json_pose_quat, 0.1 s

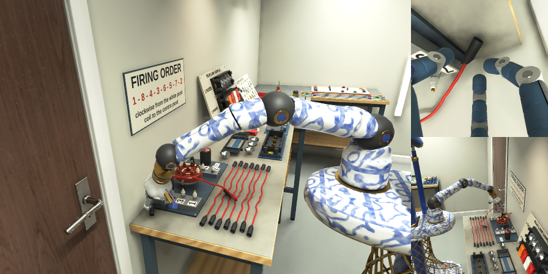R 726 222 70, 45 -22 -87, 80 54 27, 30, tips 0 -42 147, 12 7 147, -12 7 147. Base. Camera 271 894 623, 32 -87 -37, -94 -34 -3
{"arm": {"position": [0.726, 0.222, 0.070], "rotation": [0.257, 0.478, 0.839, 0.014], "gripper": 0.030, "thumb": [0.000, -0.042, 0.147], "index": [0.012, 0.007, 0.147], "middle": [-0.012, 0.007, 0.147]}, "base": [0.000, 0.000, 0.000]}

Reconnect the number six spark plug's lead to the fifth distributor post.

{"arm": {"position": [0.729, 0.219, 0.065], "rotation": [0.261, 0.477, 0.839, 0.012]}}
